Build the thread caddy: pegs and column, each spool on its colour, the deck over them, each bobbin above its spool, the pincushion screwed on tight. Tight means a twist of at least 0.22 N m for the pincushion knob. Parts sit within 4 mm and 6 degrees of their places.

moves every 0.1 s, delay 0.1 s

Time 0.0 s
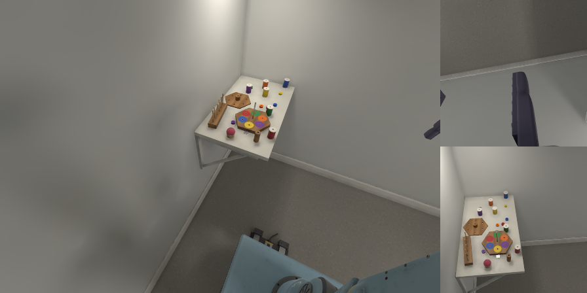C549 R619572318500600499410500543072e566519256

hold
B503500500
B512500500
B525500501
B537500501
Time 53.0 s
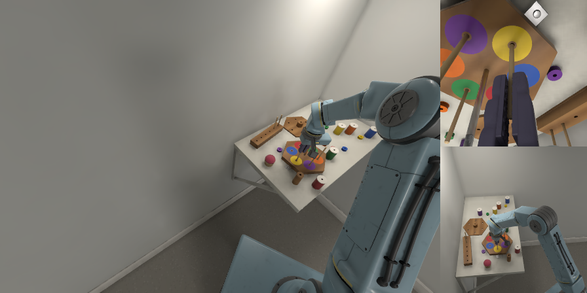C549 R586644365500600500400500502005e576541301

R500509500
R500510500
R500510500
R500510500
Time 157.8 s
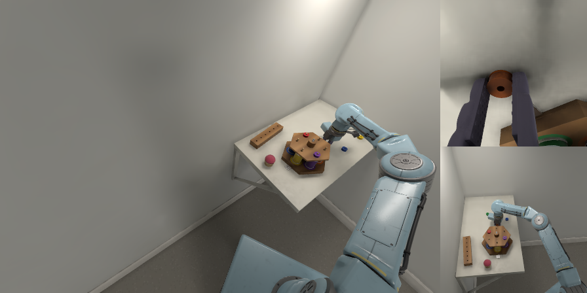C549 R633665391500600500516500401023e622599312

R499474498
R494462492500499500500e502475489
R488458484500497500500e506467481
R482457475500496500500e508461475
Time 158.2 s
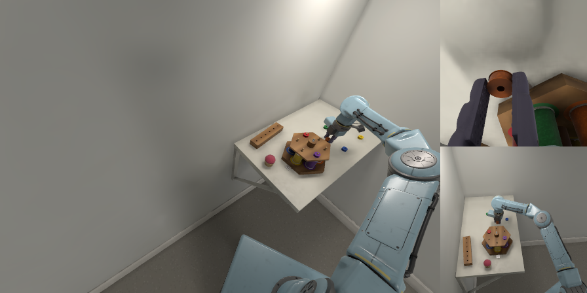C549 R630651388500600501518501402023e623589307

R477458469499495501500e507459469
R473464464499493501500e506460466
R471472462500493501500e505463465
R473481465500494501500e503471469
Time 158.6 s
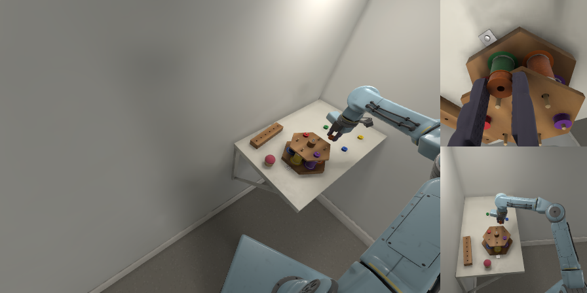C549 R619635373500600501527501404023e626571292

R479490471499495501500e502480477
R487503482499497500500e503492487
R493512491500498500500
R497512497
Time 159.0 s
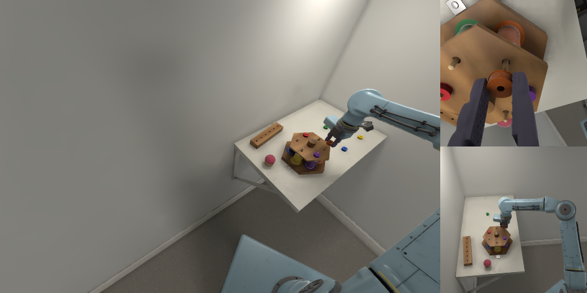C549 R613634365500600500532500405023e626566286

R500506500
hold
hold
hold
R499503500499500500500
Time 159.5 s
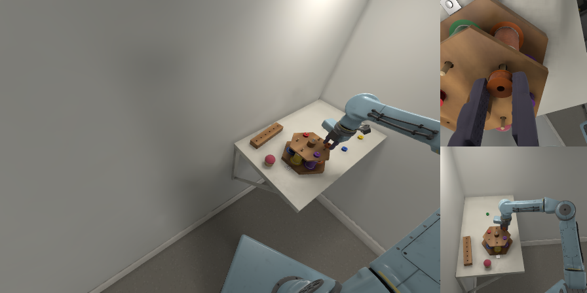C549 R613636364499600500533501405023e627567286

R499506500
R500508501
R500509500
R500510500
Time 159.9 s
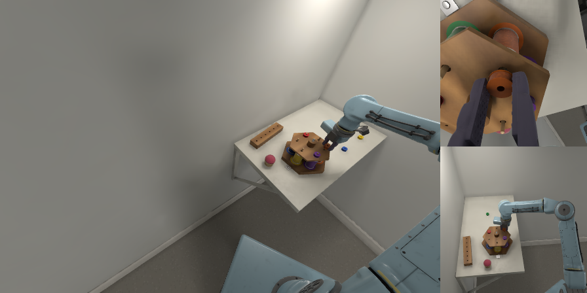C549 R613638364499600499532500405023e627568287

R500510500
R500506500
hold
hold
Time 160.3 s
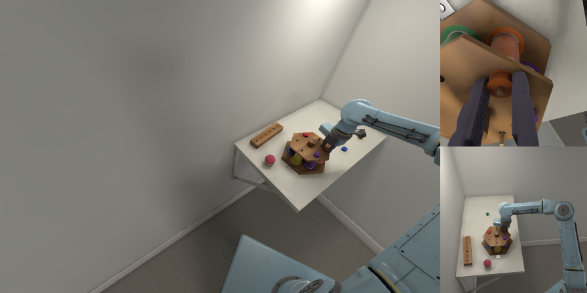C549 R612642364499600499533500405023e628570287

R500500500500500500510
R500500500500500500508
hold
hold
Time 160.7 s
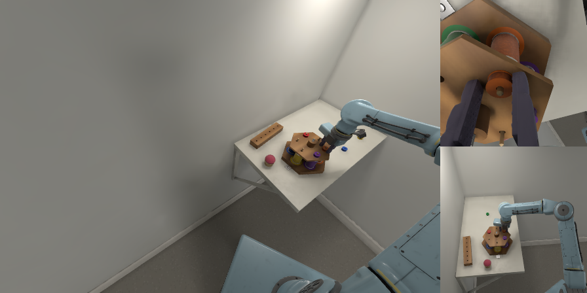C549 R612642364499600500533500405032e628570287

hold
hold
R502490500e500498498
R505482500500500500504
R516487505
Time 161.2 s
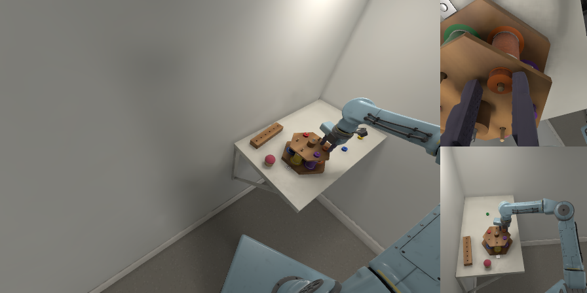C549 R613639364499600500532500405032e628569287

R529498512
R543508519e507524512
R552513523e507533518
R555521524e505538522
